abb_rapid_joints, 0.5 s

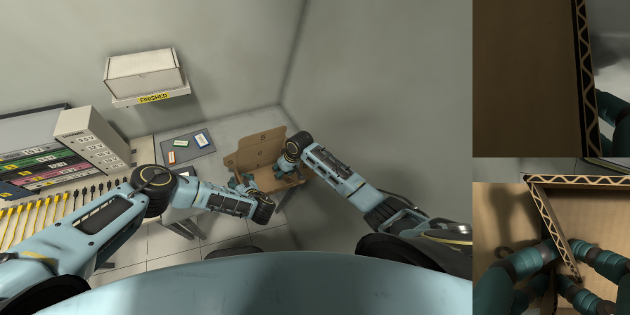R joints 17 36 -34 93 39 -86 -77, 438 -254 814, 2 1 -100, -27 96 0, 1, tips 22 6 126, 19 23 127, -19 7 128, -19 -8 128. L joints 56 -10 -120 76 16 -92 38, 414 -55 833, 75 20 -63, -26 96 0, 30, tips 19 24 131, 19 -23 130, -19 -23 131, -19 23 131. Torso joints 793. Base. Head -7 57. Camera 119 -8 1480, 54 -6 -84, -12 -99 0
T_ROB_R: MoveAbsJ [16.9,36.3,-34.1,92.8,39.1,-86.5,-76.9], vmax, fine, tool0;
T_ROB_R: g_MoveTo 0.5;
T_ROB_R: Set_thumb [21.8,6.1,126.3];
T_ROB_R: Set_index [18.6,22.8,127.0];
T_ROB_R: Set_middle [-18.6,7.1,127.7];
T_ROB_R: Set_ring [-18.6,-8.5,127.6];
T_ROB_L: MoveAbsJ [56.2,-10.1,-119.7,75.9,16.4,-92.0,37.7], vmax, fine, tool0;
T_ROB_L: g_MoveTo 30.2;
T_ROB_L: Set_thumb [18.7,23.7,131.0];
T_ROB_L: Set_index [18.6,-22.7,130.5];
T_ROB_L: Set_middle [-18.6,-22.8,130.6];
T_ROB_L: Set_ring [-18.6,23.1,130.6];
Set_torso [793.4];
Set_base [0.0,0.0,0.0];
Set_head [-6.7,57.4];

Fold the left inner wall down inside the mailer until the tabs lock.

T_ROB_R: MoveAbsJ [16.7,35.7,-34.8,91.3,38.3,-85.4,-77.1], vmax, fine, tool0;
T_ROB_R: g_MoveTo 0.0;
T_ROB_R: Set_thumb [23.1,10.1,124.2];
T_ROB_R: Set_index [18.6,19.5,127.0];
T_ROB_R: Set_middle [-18.6,4.9,127.7];
T_ROB_R: Set_ring [-18.6,-6.6,127.6];
T_ROB_L: MoveAbsJ [59.7,-6.3,-113.6,85.1,22.6,-93.7,33.8], vmax, fine, tool0;
T_ROB_L: g_MoveTo 33.4;
T_ROB_L: Set_thumb [18.7,24.1,131.4];
T_ROB_L: Set_index [18.6,-25.2,131.5];
T_ROB_L: Set_middle [-18.6,-24.7,131.4];
T_ROB_L: Set_ring [-18.6,24.7,130.9];
Set_torso [792.5];
